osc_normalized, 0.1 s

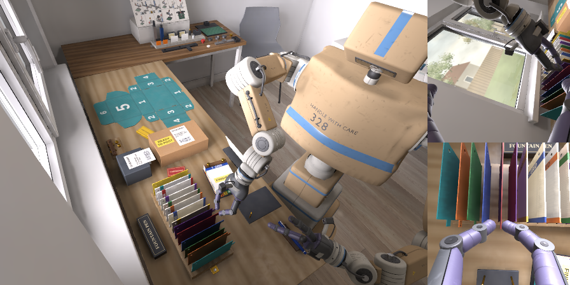R 507 -136 140, 45 -12 -89, -26 -97 0, 8, tips 0 -12 146, 0 12 146. L 480 44 277, 31 -93 18, -24 -26 -93, 126, tips 0 91 136, 0 -90 137. Base. Camera 861 111 914, -52 -45 -72, -70 71 7

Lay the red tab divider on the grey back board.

[0.000, 0.000, 0.000, 0.000, 0.000, 0.000, 0.88, 0.000, 0.000, 0.000, 0.000, 0.000, 0.000, 0.015, -0.006, -0.008, -0.091, 0.141, 0.046, -1.00, 0.000, 0.000, 0.000, 0.000, 0.000, 0.000, 0.000, 0.000, 0.000]
